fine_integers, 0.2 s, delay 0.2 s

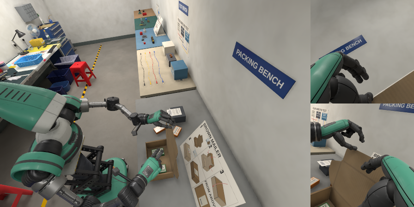R 585 -209 267, 16 62 -77, 75 43 50, 93, tips 15 -7 125, 23 101 126, 6 101 126, -10 40 66, -22 39 60. L 710 -61 325, 84 -31 -44, -41 15 -90, 25, tips 15 -23 125, 23 -63 125, 6 -64 126, -10 -40 66, -21 -39 60. Base. Camera 636 -536 961, 1 72 -69, 99 -11 -11
58457,-20941,26655,-12647,-25348,-9981,9271,1507,-673,12453,2335,10070,12567,622,10125,12574,-967,4034,6577,-2156,3866,5951,71009,-6123,32469,-12858,18442,-11488,2516,1545,-2332,12469,2328,-6283,12547,647,-6412,12553,-988,-4031,6577,-2148,-3929,5953,0,0,0

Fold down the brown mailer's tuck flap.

61203,-28620,22913,-14635,-27318,-10765,9305,1574,-592,12451,2330,10075,12565,626,10140,12576,-968,4034,6590,-2138,3868,5958,71025,-6057,32427,-12860,18437,-11492,805,1455,-3307,12469,2329,-5625,12550,645,-5547,12559,-990,-4031,6541,-2144,-3931,5928,-2,-4,-1
